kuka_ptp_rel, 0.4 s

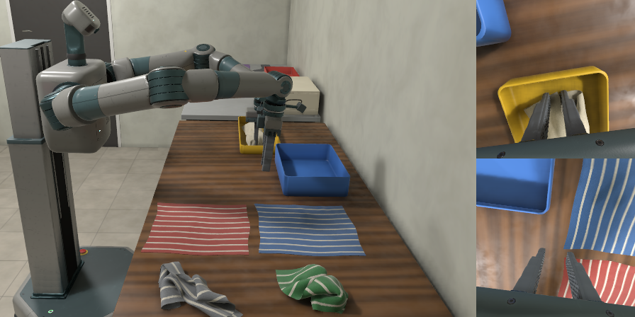R joints 111 32 -115 69 -66 89 33, 712 -287 128, -9 0 -100, -1 -100 0, 40. L joints 102 21 -113 73 -78 80 -42, 725 169 21, 0 10 -99, -100 1 0, 21. Torso joints 567. Base. Camera 593 -1603 676, 2 93 -37, 100 -1 2

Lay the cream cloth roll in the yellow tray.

L: PTP_REL {A1 0.14, A2 0.38, A3 -0.04, A4 0.96, A5 -0.12, A6 -0.06, A7 0.53}
L: GRIP(14.8)
